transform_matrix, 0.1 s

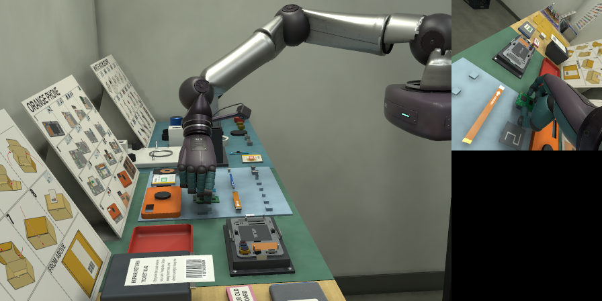R 578 124 29, 1 1 -100, 0 100 1, 16, tips 17 25 107, 17 67 109, 7 44 68, -10 41 61, -22 40 55. Base. Camera 589 1148 406, -5 -97 -25, -100 6 -2
matrix: -1.000 -0.004 0.006 0.578 -0.004 1.000 0.005 0.124 -0.006 0.005 -1.000 0.029; gripper: 0.016; thumb: 0.017 0.025 0.107; index: 0.017 0.067 0.109; middle: 0.007 0.044 0.068; ring: -0.010 0.041 0.061; little: -0.022 0.040 0.055
base: 0.000 0.000 0.000

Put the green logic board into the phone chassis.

matrix: -1.000 -0.003 0.005 0.546 -0.003 1.000 0.005 0.122 -0.005 0.005 -1.000 0.045; gripper: 0.012; thumb: 0.017 0.027 0.106; index: 0.017 0.065 0.107; middle: 0.007 0.044 0.069; little: -0.021 0.040 0.055
